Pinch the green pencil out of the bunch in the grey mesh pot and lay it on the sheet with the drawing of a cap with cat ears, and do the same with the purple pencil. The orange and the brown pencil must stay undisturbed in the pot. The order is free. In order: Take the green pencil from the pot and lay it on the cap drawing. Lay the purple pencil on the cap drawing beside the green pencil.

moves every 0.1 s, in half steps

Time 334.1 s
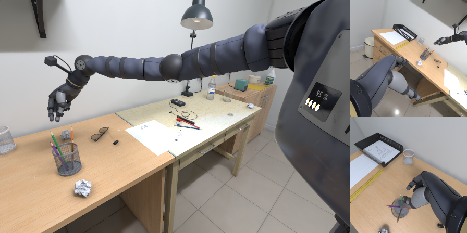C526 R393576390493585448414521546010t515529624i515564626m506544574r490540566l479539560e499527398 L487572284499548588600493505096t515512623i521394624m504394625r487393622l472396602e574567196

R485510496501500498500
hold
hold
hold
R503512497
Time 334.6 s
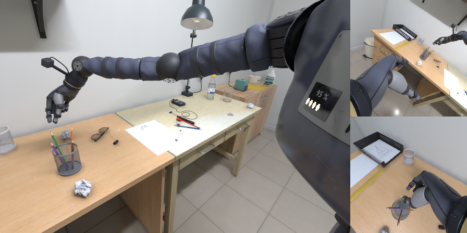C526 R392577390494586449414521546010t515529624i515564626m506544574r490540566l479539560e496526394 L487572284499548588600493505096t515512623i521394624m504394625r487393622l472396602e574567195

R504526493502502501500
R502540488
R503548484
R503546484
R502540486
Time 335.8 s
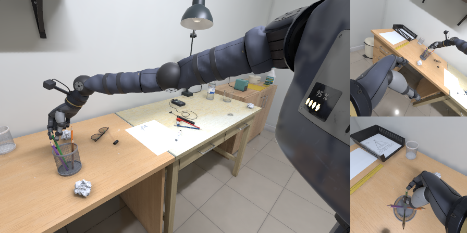C526 R393592385492586450414520547010t515529624i515564626m506544574r490540566l479539560e497533390 L487572284499548588600493505096t515512623i521394624m504394625r487393622l472396602e574567195

R497500500t500504500i500495500
Rt500505500
Ri500494500
Rt500504500i501494500
Rt500503500i501494500
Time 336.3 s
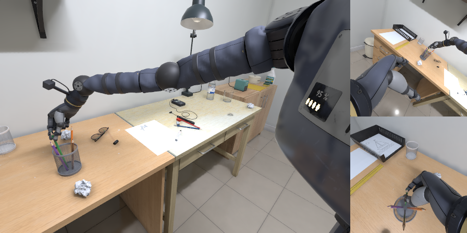C526 R393592385492586450414520547002t515534624i516558626m506544574r490540566l479539560e496532390 L487572284499548588600493505096t515512623i521394624m504394625r487393622l472396602e574567195

Rt500503500i501494500
Rt500504500i501494499
Rt500502499i500496498l500500499
Rt501506498i501494497m500500497r500500497l500500498
Rl501500497
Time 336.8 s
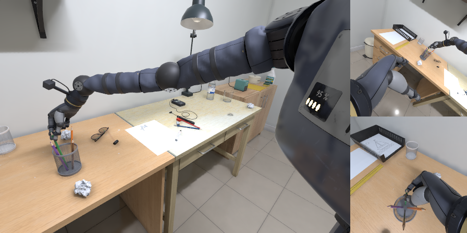C526 R393592385492586450414520547000t515535624i516554625m506544574r490540566l478539559e496532390 L487572284499548588600493505096t515512623i521394624m504394625r487393622l472396602e574567195

Ri501494498m500500497r500500497
Rm500500497r500500497l501501497
Rm500500497r500500497
hold
Rm500500497r500501498l500501498
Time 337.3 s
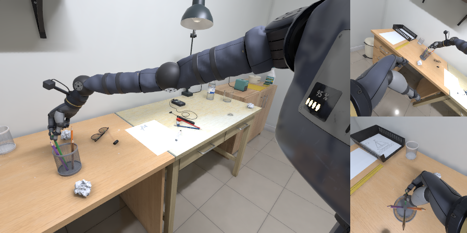C526 R393592385492586450414520547000t515536624i516554625m506544569r490540561l479540555e496532390 L487572284499548588600493505096t515512623i521394624m504394625r487393622l472396602e574567195

R500496500
R500480500
R500462500500498500500
R500438500497494500500
R500418500497486500500
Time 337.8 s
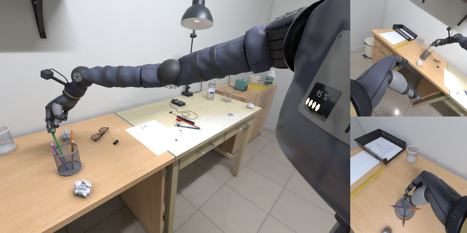C526 R393582385494586449413520544000t515536624i516554625m506544567r490541560l479541554e497530393 L487572285499548588600493505096t515512623i521394624m504394625r487393622l472396602e574567195

R499410502496476502500
R499414502493468502500
R500418506492464501500
R505420507493462502500
R517424514494466510500
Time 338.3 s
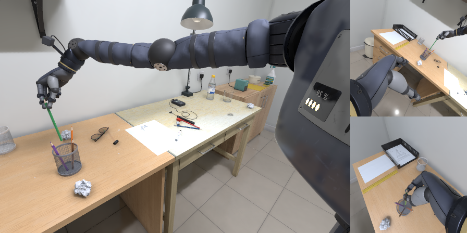C526 R394559386508582444403519514000t515536624i516554625m506544567r490541560l479541554e491516390 L487572284499548588600493505096t515512623i521394624m504394625r487393622l472396602e574567195

R529432522494474519500
R536454535498490524500e564538586
R537472537498502527500e578550587
R538490535501508530500
R536498535504510532500
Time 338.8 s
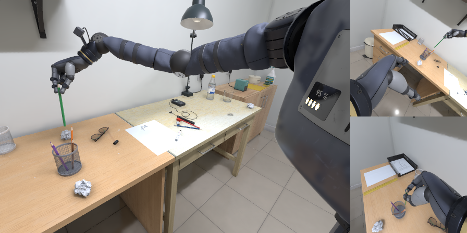C526 R402550395490583445401495510000t515536624i516554625m506544567r490541560l479541554e507524408 L487572285499548588600493505096t515512623i521394624m504394625r487393622l472396602e574567195

R537508537508512533500
R537516540512514532500
R538526545517514530500
R537534550518512528500
R537540552522510527500
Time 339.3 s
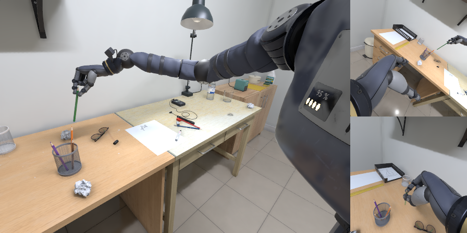C526 R411556408460582459408465519000t515536624i516554625m506544567r490541560l479541554e530532421 L487572285499548588600493505096t515512623i521394624m504394625r487393622l472396602e574567195

R538548554527508523500
R540554555530504520500
R540556555533502517500t500506498r500501499e551498517
R540554555534498513500
R541552551536494510500
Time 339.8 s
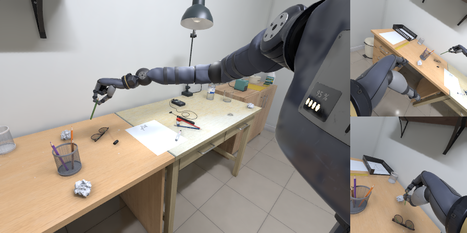C526 R421570424446583485416446506000t515536624i516554625m506544567r490542559l479541554e545533426 L487572285499548588600493505096t515512623i521394624m504394625r487393622l472396602e574567195

R542548546536490507500
R543542542536488504500
R546536539534486503500
R547530535536482501500
R548524530534480500500
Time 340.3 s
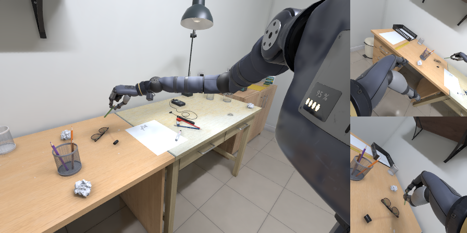C526 R432580434444583503419445481000t515536624i516554625m506544567r490542559l479541554e555542423 L487572285499548588600493505096t515512623i521394624m504394625r487393622l472396602e574567195

R548518527533480499500
R549514523531478497500
R548510520529476496500
R548508520528474495500
R548506520526472494500
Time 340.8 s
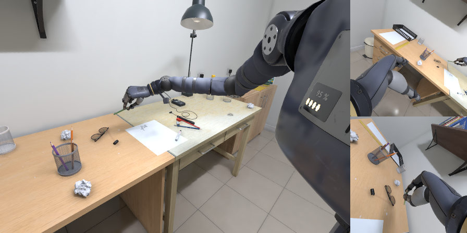C526 R447583442443581515426458447000t515536624i516554625m506544567r490542559l479541554e563544422 L487572285499548588600493505096t515512623i521394624m504394625r487393622l472396602e574567195

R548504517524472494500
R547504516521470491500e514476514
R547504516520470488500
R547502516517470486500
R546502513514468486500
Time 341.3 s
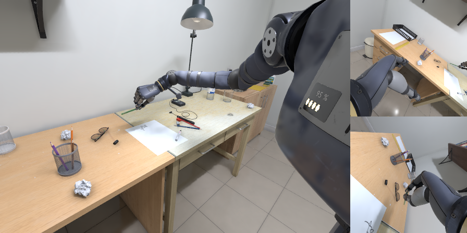C526 R460584446447583515442477422000t515536624i516554625m506544567r490542559l479541554e567539425 L487572284499548588600493505096t515512623i521394624m504394625r487393622l472396602e574567195

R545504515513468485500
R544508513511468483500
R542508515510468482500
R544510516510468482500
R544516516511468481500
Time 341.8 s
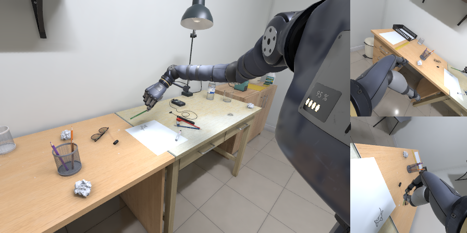C526 R472587450456589509466493406000t515538623i517552625m506544567r490542559l479541554e564532429 L487572285499548588600493505096t515512623i521394624m504394625r487393622l472396602e574567195

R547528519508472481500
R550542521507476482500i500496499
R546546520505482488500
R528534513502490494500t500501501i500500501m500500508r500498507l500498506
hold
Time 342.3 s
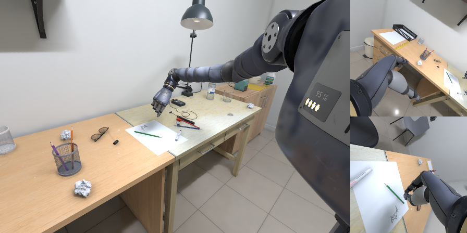C526 R483597455465593507482500402000t515538624i517551625m506543570r490540562l479539557e559532429 L487572285499548588600493505096t515512623i521394624m504394625r487393622l472396602e574567195

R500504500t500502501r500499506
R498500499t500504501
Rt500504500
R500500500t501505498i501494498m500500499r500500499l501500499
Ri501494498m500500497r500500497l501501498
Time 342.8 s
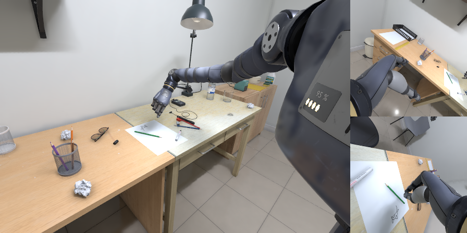C526 R483597455465593507482500402000t515540625i517551626m506544574r490540566l479539559e559532429 L487572285499548588600493505096t515512623i521394624m504394625r487393622l472396602e574567195

Rt501505498l501500497
Rm500500497
Rt500503500i500499500r500500498
Rt500490502i499515503r500500499
Rt500476503i498530503m500500502r500500501
Rt500456500i499549499m500500503l500500501
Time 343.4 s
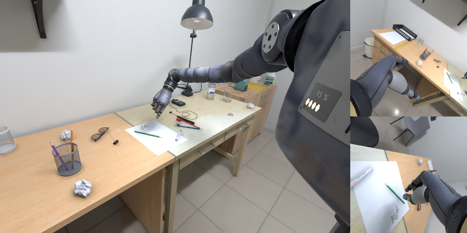C526 R483597455465593507482500402000t515536626i516558627m506544570r490540563l479539557e559532429 L487572285499548588600493505096t515512623i521394624m504394625r487393622l472396602e574567195

Rt500458497i499538497m500500504r500500502l500500502
Rt500470495i500522496m500500502r500500502l500500503
Ri500510497l500500502
Rr500500501
hold
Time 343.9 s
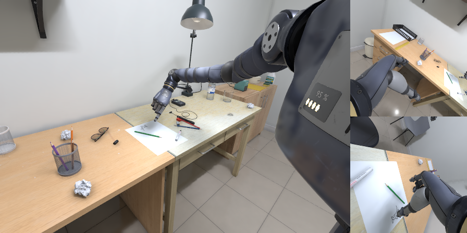C526 R483597455465593507482500402069t515488623i515602625m506544574r491540565l479539559e559532429 L487572285499548588600493505096t515512623i521394624m504394625r487393622l472396602e574567195

hold
hold
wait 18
R500500500497510500500t500513502i500493501
R500498500492522501500t500517500i500488501
R501500498487530500500t500517497i500488501
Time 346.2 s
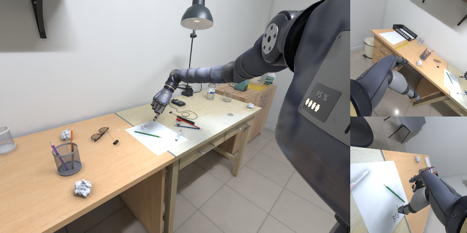C526 R483597455466594507472496404052t515501624i515594627m506544574r491540566l479539559e561532429 L487572285499548588600493505096t515512623i521394624m504394625r487393622l472396602e574567195

R500500500487532497500t500512490i500493499
R499500502487534494500t501512484i500492490
R499498502488534492500t501509486i500490485
R498500499488534492500t501512491i501490483
R498500499488534490500t501511497i501491490
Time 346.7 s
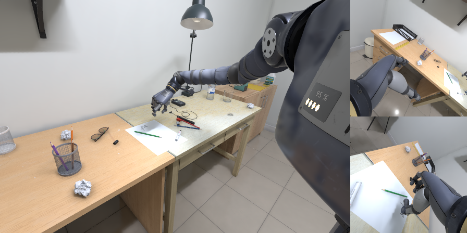C526 R483597455472596505445489417029t516517607i515580612m506544574r491540566l479539559e566533428 L487572285499548588600493505096t515512623i521394624m504394625r487393622l472396602e574567195

R496502499489534488500t501512499i501490496
R494502500489534488500t501509500i501490499e512488505
R494502500491534489500t500499500i500499499
R496504499492534488500t500496499i500499499m500500498r499501498l500501498
R496506499492536488500t500497500i501495500m500499500r499500501l500500501
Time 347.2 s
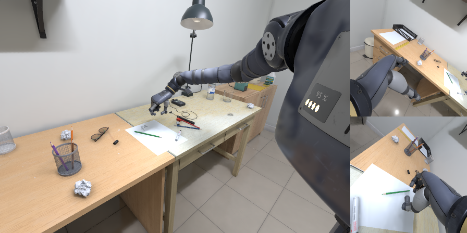C526 R482598454485599503421490440017t517526606i517571607m506544574r490540565l479539559e569531429 L487572285499548588600493505096t515512623i521394624m504394625r487393622l472396602e574567195

R493506499493536489500t500501500i500496501m500500501r500500501l500500501
R493506499495534488500t500503500i500496500m500500501
R493506499495534488500t500504500i500498500
R493508499498536490500t500500499i500498499l500500499e502472510
R491510498498538493500t500501499i500497499m500500497r500500497l500500498e498470512
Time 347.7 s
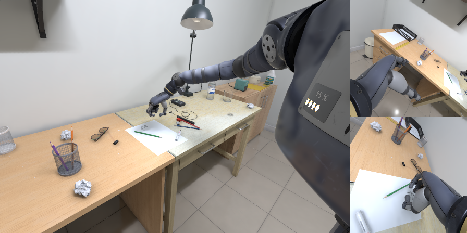C526 R480600454497600501404498473012t517528606i517565607m506543574r490540566l478539560e571526431 L487572285499548588600493505096t515512623i521394624m504394625r487393622l472396602e574567195

R491510498497538495500t500499500i500499500m500500501r499500500l501500500
R491512498498538496500t500501500i500498500m500500499r500500499l501500499
R491512498500538497500t501502501i500500501m500500502r500500502l500500501
R491510498500538500500t500502500i500498500m500501500r500501500
R491510498500536500500i500501500m500500501r500500501
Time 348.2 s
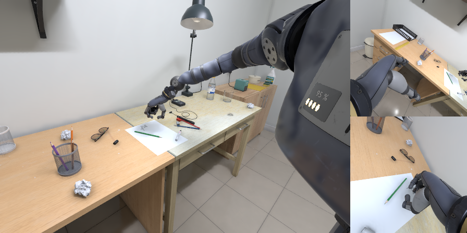C526 R478603454500600500400500508009t517529606i518564608m506544574r490540566l478539559e569516434 L487572285499548588600493505096t515512623i521394624m504394625r487393622l472396602e574567195

R491512498500536500500t500501500
R491510498500536500500i500501500
R493510496499538502500
R491512498500538500500
R492512501500538500500
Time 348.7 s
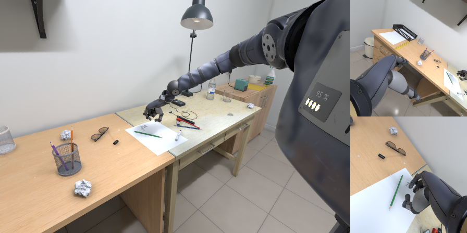C526 R476606453500600500409500541009t517530606i518565608m506543574r490540566l478539560e566515434 L487572284499548588600493505096t515512623i521394624m504394625r487393622l472396602e574567195

R492510501500540500500
R492510501500540500500
R490510499500538500500
R491512498502538501500
R491512498502538501500
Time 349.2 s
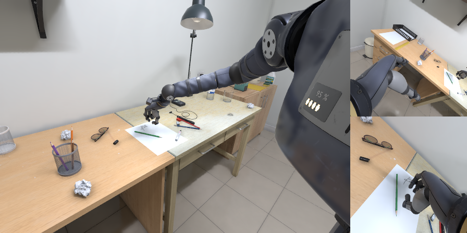C526 R474609453500600500429500571009t517530606i518565608m506543574r490540566l478539560e567532429 L487572284499548588600493505096t515512623i521394624m504394625r487393622l472396602e574567195

R491512498500538500500
R491512498501538498500
R493512496501536498500
R493510496500536500500
R493510499500538500500
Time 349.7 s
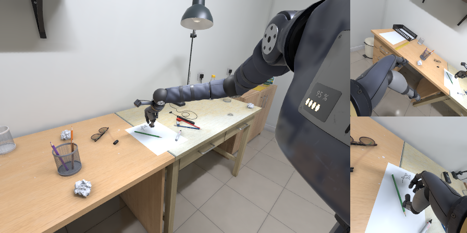C526 R472612452500600500455500589009t517530606i518565608m506543574r490540566l478539560e562544422 L487572284499548588600493505096t515512623i521394624m504394625r487393622l472396602e574567195

R493510499500538500500
R494508498500538500500
R496506499500538500500
R496506499501536498500
R496506499501536498500
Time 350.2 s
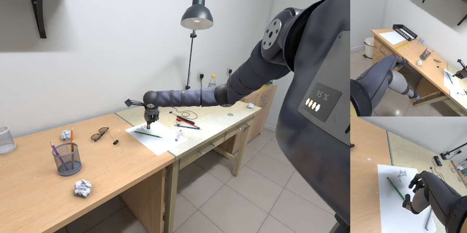C526 R470614452500600500492500600009t517530606i518565608m506543574r490540566l478539560e552552415 L487572284499548588600493505096t515512623i521394624m504394625r487393622l472396602e574567196

R498504499500538500500
R498502499500538500500
R498502499500538500500e462506483
R498502499500532500500
R500502500500524500500
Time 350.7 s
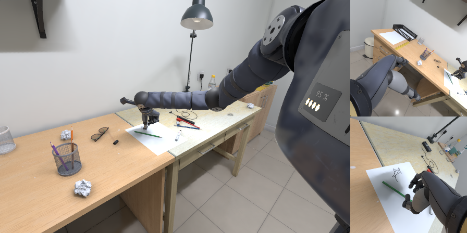C526 R469615452500600500525500597009t517530606i518565608m506543574r490540566l478539560e543555410 L487572284499548588600493505096t515512623i521394624m504394625r487393622l472396602e574567196

R500500500501514498500
hold
R500500500
hold
hold
R500514500
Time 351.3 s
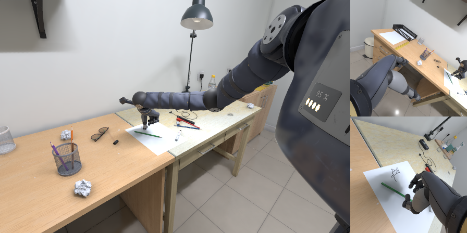C526 R469615452500600500529500596009t517530606i518565608m506543574r490540566l478539560e541556409 L487572285499548588600493505096t515512623i521394624m504394625r487393622l472396602e574567195

R500530500499500502500
R500542500
R502548501
R500542500
R500530500
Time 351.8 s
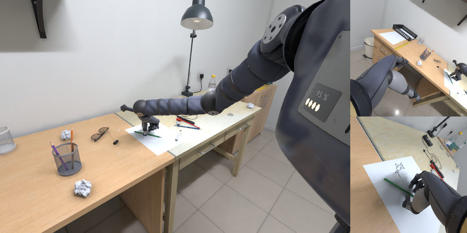C526 R470625452500600500529500596009t517530606i518565608m506543574r490540566l478539560e538558406 L487572285499548588600493505096t515512623i521394624m504394625r487393622l472396602e574567195

R500516500500500500500
hold
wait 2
R500500500
R500502500
hold
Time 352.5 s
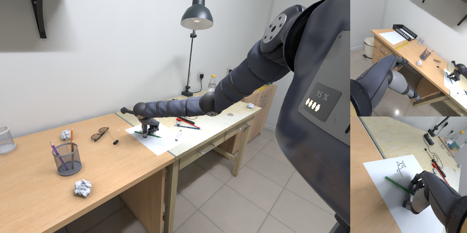C526 R469628452500600500529500596009t517530606i518565608m506543574r490540566l478539560e537558405 L487572284499548588600493505096t515512623i521394624m504394625r487393622l472396602e574567195

R500504500
hold
Rt500502500i500498500
Rt500505500i500496500
Ri500496501
R500504500i500496501
